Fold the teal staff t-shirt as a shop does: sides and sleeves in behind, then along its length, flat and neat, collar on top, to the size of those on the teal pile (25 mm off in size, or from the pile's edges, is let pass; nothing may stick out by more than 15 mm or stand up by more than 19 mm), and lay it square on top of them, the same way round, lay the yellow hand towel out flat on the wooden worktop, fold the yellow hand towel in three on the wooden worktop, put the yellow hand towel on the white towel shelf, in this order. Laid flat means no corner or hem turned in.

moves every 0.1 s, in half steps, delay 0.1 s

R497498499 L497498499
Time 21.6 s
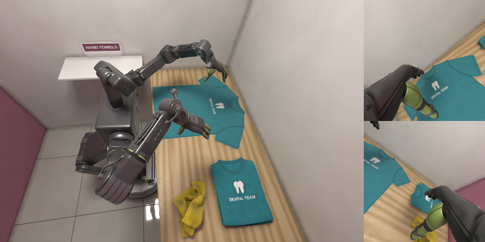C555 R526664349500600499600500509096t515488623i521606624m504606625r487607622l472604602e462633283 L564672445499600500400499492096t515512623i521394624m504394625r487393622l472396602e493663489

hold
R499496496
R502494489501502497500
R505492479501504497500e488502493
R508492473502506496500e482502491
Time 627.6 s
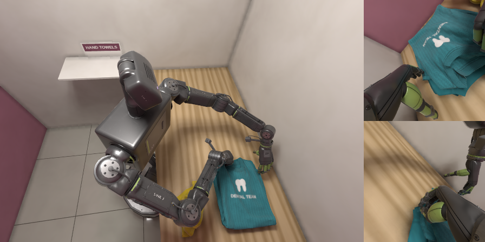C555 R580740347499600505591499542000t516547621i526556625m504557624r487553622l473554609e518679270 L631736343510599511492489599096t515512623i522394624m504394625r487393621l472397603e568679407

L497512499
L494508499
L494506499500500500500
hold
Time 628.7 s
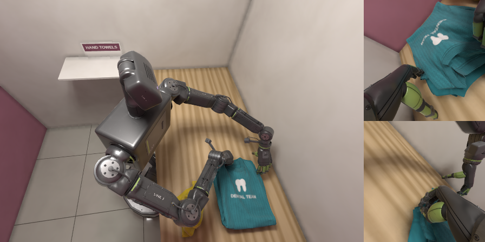C555 R580740347499600505591499542000t516547621i526556625m504557624r487553622l473554609e518679270 L631739343510599511492489599096t515512623i522394624m504394625r487393621l472397603e568681407

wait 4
L497498499
L497500499
hold
L496500501
L496502501
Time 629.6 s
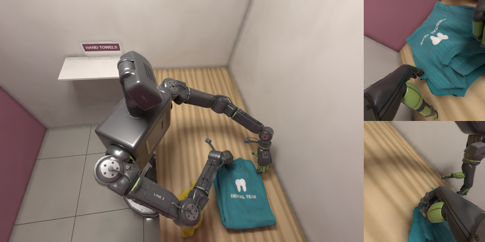C555 R580740347499600505591499542000t516547621i526556625m504557624r487553622l473554609e518679270 L631739343510599511492489599096t515512623i522394624m504394625r487393621l472397603e568681407

L497502499
hold
L497500499i499501500
hold
L497500499
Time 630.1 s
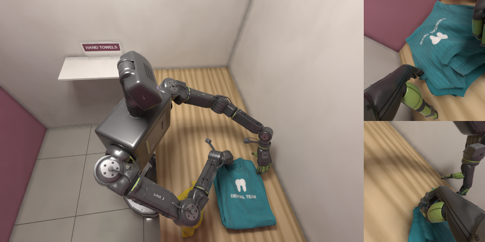C555 R579739347499600505591499542000t516547621i526556625m504557624r487553622l473554609e518679270 L631740343510599511492490599096t515512623i521394624m504394625r487393621l472397603e568681407

L497500499
L497502499
Lm499500500
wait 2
Li500501500m500499500
Li500502500
Li500503501
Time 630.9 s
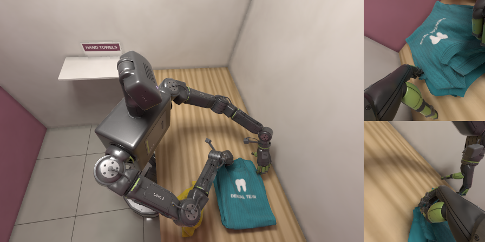C555 R579739347499600505591499542000t516547621i526556625m504557624r487553622l473554609e518679270 L631740343510599511492490599096t515512623i521394624m504394625r487393621l472397603e568681407

L496500501i500505502
L491500501i500507502
L488500501i500508502
L487502499i500508502
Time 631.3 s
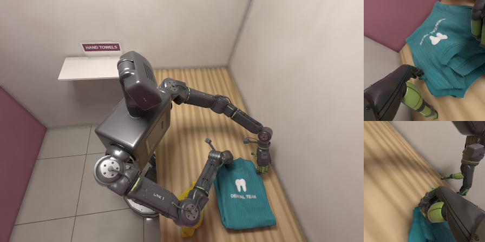C555 R580740347499600505591499542000t516547621i526556625m504557624r487553622l473554609e518679270 L630740343510599511492490599096t515512623i520398625m503393625r487393621l472397603e567682408

L487502499i500507502
L486502500i501506502
L485502503i501506502m501500500
L487502502
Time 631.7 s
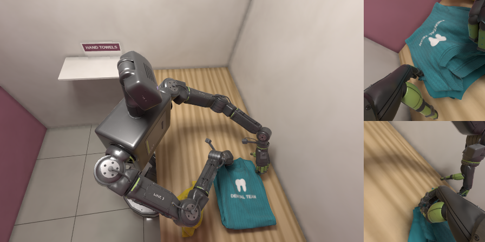C555 R579739347499600505591499542000t516547621i526556625m504557624r487553622l473554609e518679270 L628740343510599511492490599096t515512623i520402626m504393625r487393621l472397603e567682410

L486504500i502505501
L486504500
L486502500i503502500
L484502501i503501500
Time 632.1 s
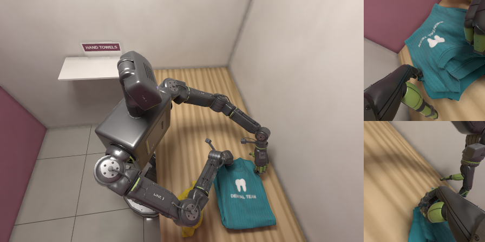C555 R579739347499600505591499542000t516547621i526556625m504557624r487553622l473554609e518679270 L626740342510599510492491599096t515512623i520404626m504394625r487393621l472397603e566683411

L484504501
L486504500
L486502500
L484502499
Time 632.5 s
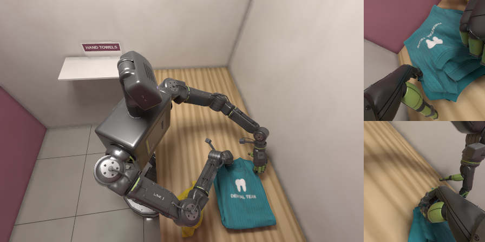C555 R579739347499600505591499542000t516547621i526556625m504557624r487553622l473554609e518679270 L625740342511599510491490599096t515512623i521403626m504394625r487393621l472397603e566683413

L484504499
L484504499
L486502500
L486502500i502502501
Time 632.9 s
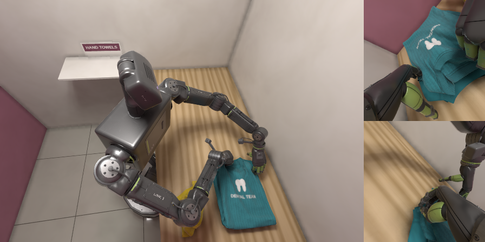C555 R579739347499600505591499542000t516547621i526556625m504557624r487553622l473554609e518679270 L623740342510599510491490599096t515512623i521403626m504394625r487393621l472397603e565683414

L486504500
L484504499m499499500
L486502500
hold
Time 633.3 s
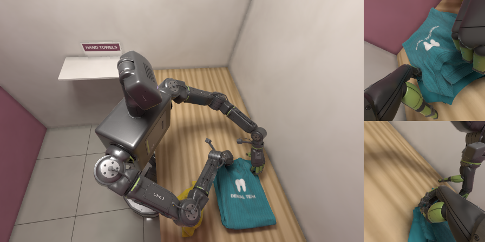C555 R579739347499600505591499542000t516547621i526556625m504557624r487553622l473554609e518679270 L621740342510599510491490599096t515512623i521403627m504394625r487393621l472397603e565684415

Li502501500
Li502500500
hold
Li502500500
hold
Li502500500
Lm501500500
hold
hold
Li502500500
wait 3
Lm500500499
hold
hold
Li502501500
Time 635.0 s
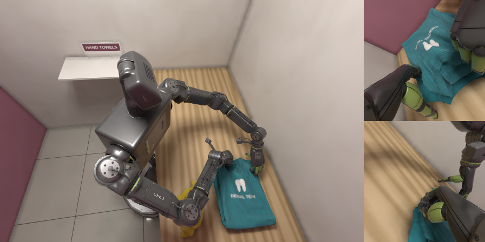C555 R579739347499600505591499542000t516547621i526556625m504557624r487553622l473554609e518679270 L621740342510599511491490599096t515512623i521402626m504393625r487393621l472397603e565684415

Lm500500501
Li501501500
Li501502501
hold
Li501503501
hold
Li501502500
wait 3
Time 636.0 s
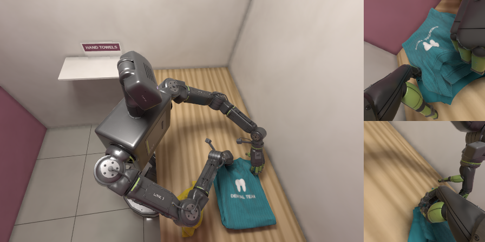C555 R579739347499600505591499542000t516547621i526556625m504557624r487553622l473554609e518679270 L621740342510599511492490599096t515512623i521402626m504394625r487393621l472397603e565684415

hold
Li501503501
hold
Lm499500500
Li501503501
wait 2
Lm500499499
hold
Li502502500
Li502501500
Lm501500501
hold
L497496499500500500500
L497494499
